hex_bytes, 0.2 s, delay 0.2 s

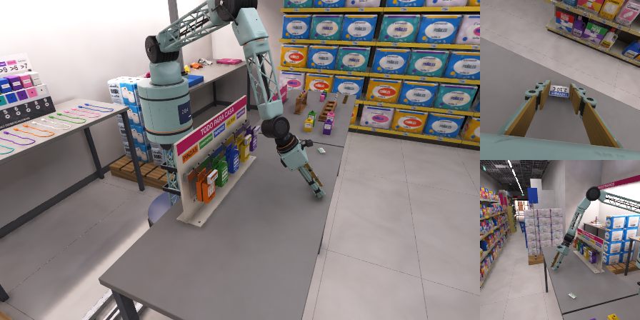R 328 689 957, 58 81 -5, -9 0 -100, 53. Base. Camera 1574, -1 50 87, 100 1 0

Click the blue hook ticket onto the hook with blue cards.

7CF7E464399382B8D8C10800800800
